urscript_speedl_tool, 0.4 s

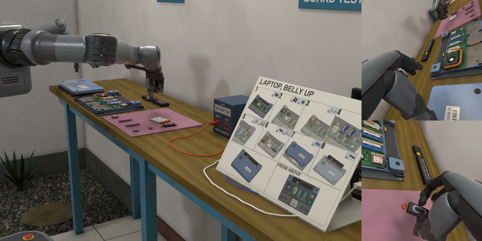R -115 424 1805, 0 100 1, 15 -1 99, 6, tips 17 29 108, 25 59 109, 6 45 63, -13 42 57. L -469 367 2239, 24 97 -11, -87 26 42, 96, tips 17 13 122, 29 -106 123, 6 -107 125, -18 -107 121. Base. Camera 490, 0 27 96, 100 0 0

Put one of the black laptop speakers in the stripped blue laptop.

speedl(in_tool([0.210, 0.109, 0.003, -0.04, -0.01, 0.62]), a=5) # right
rq_move(255) # right
set_thumb([0.000, 0.000, 0.000]) # right
set_index([0.000, 0.000, 0.000]) # right
set_middle([0.000, 0.000, 0.000]) # right
set_ring([0.000, 0.000, 0.000]) # right
speedl(in_tool([0.000, 0.000, 0.000, 0.00, 0.00, 0.00]), a=5) # left
rq_move(0) # left
set_thumb([0.000, 0.000, 0.000]) # left
set_index([0.000, 0.000, 0.000]) # left
set_middle([0.000, 0.000, 0.000]) # left
set_ring([0.000, 0.000, 0.000]) # left
set_base([0.000, 0.000, 0.000])
